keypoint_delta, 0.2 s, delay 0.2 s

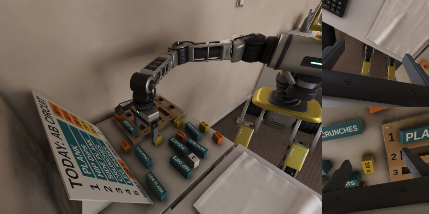R -60 447 437, -1 100 0, -65 0 76, 96. L 437 214 109, 0 100 0, -84 0 55, 110. Base. Camera 521, 0 60 80, 100 0 0

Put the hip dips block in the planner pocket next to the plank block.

R583501421503500501501502499 B500500500
